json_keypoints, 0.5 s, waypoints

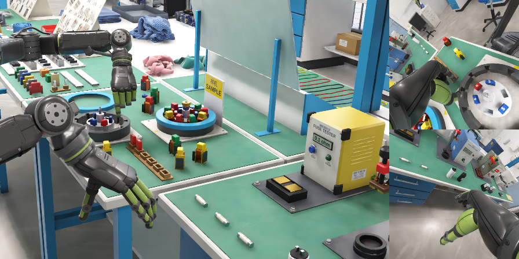R 381 -400 192, 1 0 -100, 99 -16 0, 96, tips 15 -12 123, 21 106 124, 4 106 125, -13 107 122, -28 104 102. L 435 393 96, 0 0 -100, 3 100 0, 15, tips 15 -25 124, 16 -68 126, 6 -44 74, -10 -40 66, -22 -39 59. Base. Camera 335 -1310 733, 18 91 -38, 98 -18 3
{"right": {"points": [380.7, -401.0, 312.3, 324.1, -391.4, 192.1, 438.6, -409.5, 192.6], "thumb": [15.0, -12.0, 123.1], "index": [21.1, 105.6, 124.2], "middle": [4.0, 106.2, 125.3], "ring": [-12.5, 106.7, 121.6], "little": [-28.2, 104.4, 102.2]}, "left": {"points": [435.4, 392.5, 216.4, 435.6, 410.4, 96.4, 434.5, 375.0, 96.3], "thumb": [15.0, -25.5, 124.3], "index": [15.5, -68.2, 125.6], "middle": [6.1, -43.6, 74.3], "ring": [-9.6, -40.4, 65.7], "little": [-21.7, -38.8, 59.4]}, "base": [0.0, 0.0, 0.000]}

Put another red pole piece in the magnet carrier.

{"right": {"points": [381.5, -401.9, 311.7, 324.8, -392.1, 191.4, 439.4, -410.3, 191.9]}, "left": {"points": [470.0, 318.2, 200.0, 465.8, 335.8, 80.0, 475.4, 301.1, 80.0], "thumb": [15.1, -25.6, 124.3], "index": [15.4, -67.9, 125.6], "middle": [6.6, -43.9, 73.7], "ring": [-9.6, -40.5, 64.8], "little": [-21.5, -38.8, 59.4]}}
